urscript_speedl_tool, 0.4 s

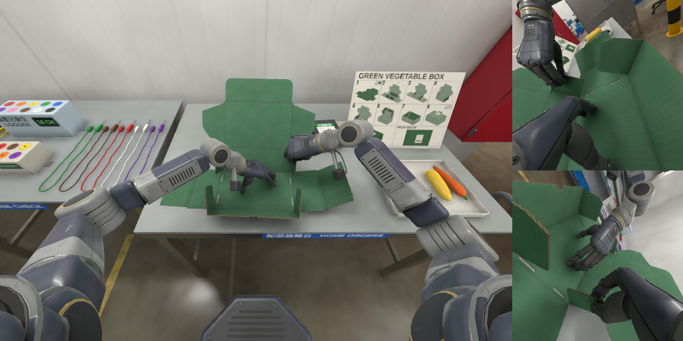R 137 500 471, 1 89 45, -100 -3 8, 0, tips 13 40 124, 23 52 124, 8 52 124, -10 42 56, -22 42 51. L 5 575 401, 2 100 2, -95 3 -31, 96, tips 15 9 123, 21 -106 124, 5 -103 126, -12 -107 122, -28 -105 102. Base. Head 0 50. Camera 590, 0 77 64, 100 0 0

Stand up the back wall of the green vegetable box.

speedl(in_tool([0.077, -0.004, -0.006, -0.01, -0.10, 0.00]), a=5) # right
rq_move(255) # right
set_thumb([0.006, 0.002, 0.000]) # right
set_index([0.000, 0.000, 0.000]) # right
set_middle([0.000, 0.000, 0.000]) # right
set_ring([0.001, 0.004, -0.004]) # right
set_little([-0.002, 0.002, -0.004]) # right
speedl(in_tool([0.001, 0.000, 0.000, 0.00, 0.00, 0.00]), a=5) # left
rq_move(1) # left
set_thumb([0.003, 0.000, 0.001]) # left
set_index([0.000, 0.000, 0.000]) # left
set_middle([-0.003, -0.007, -0.001]) # left
set_ring([0.000, 0.000, 0.000]) # left
set_little([0.000, 0.000, 0.000]) # left
set_base([0.000, 0.000, 0.000])
set_head([0.00, 0.00])
